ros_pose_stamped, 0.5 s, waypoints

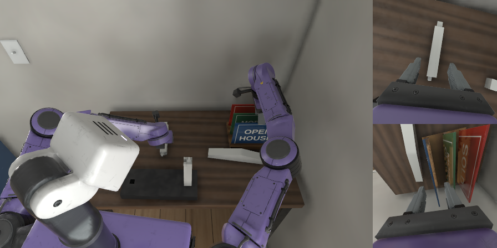R 663 -381 199, 2 -18 -98, 99 14 0, 46. L 584 14 79, 52 8 -85, 14 -99 -1, 66. Base. Camera -64 -187 939, 66 10 -75, 14 -99 -1
right_pose: {position: {x: 0.6632, y: -0.3812, z: 0.1988}, orientation: {x: 0.651, y: 0.753, z: -0.062, w: 0.070}}
right_gripper: {position: 0.0462}
left_pose: {position: {x: 0.5838, y: 0.0138, z: 0.0794}, orientation: {x: -0.959, y: -0.067, z: -0.274, w: 0.022}}
left_gripper: {position: 0.0664}
base: {forward: 0.0000, left: 0.0000, turn_left: 0.000}

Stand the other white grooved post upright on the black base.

right_pose: {position: {x: 0.6626, y: -0.3809, z: 0.1994}, orientation: {x: 0.652, y: 0.753, z: -0.062, w: 0.071}}
left_pose: {position: {x: 0.6028, y: 0.0167, z: 0.0278}, orientation: {x: -0.959, y: -0.067, z: -0.276, w: 0.017}}
